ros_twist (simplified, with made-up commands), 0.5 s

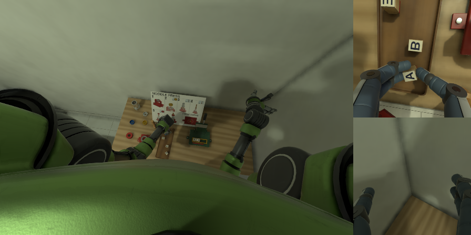R 511 -436 1189, 51 -72 -47, -82 -57 0, 126, tips 0 -75 146, 12 74 147, -12 74 147. L 339 150 796, -13 -15 -98, 5 99 -16, 12, tips 0 14 144, 12 -11 144, -12 -18 147. Base. Head 9 68. Camera 89 8 1809, 37 6 -93, 15 -99 0

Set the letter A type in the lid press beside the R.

right_twist: {linear: {x: -0.001, y: 0.000, z: 0.000}, angular: {x: 0.00, y: 0.00, z: 0.00}}
right_gripper: {position: 0.126}
right_thumb: {thumb_x: 0.000, thumb_y: 0.000, thumb_z: 0.000}
right_index: {index_x: 0.000, index_y: 0.000, index_z: 0.000}
right_middle: {middle_x: 0.000, middle_y: 0.000, middle_z: 0.000}
left_twist: {linear: {x: -0.015, y: -0.156, z: 0.092}, angular: {x: -0.33, y: -0.18, z: 0.62}}
left_gripper: {position: 0.000}
left_thumb: {thumb_x: 0.000, thumb_y: 0.000, thumb_z: 0.000}
left_index: {index_x: 0.000, index_y: 0.000, index_z: 0.000}
left_middle: {middle_x: 0.000, middle_y: 0.005, middle_z: 0.000}
cmd_vel: {linear: {x: 0.000, y: 0.000}, angular: {z: 0.000}}
head: {pan: 0.00, tilt: 0.00}
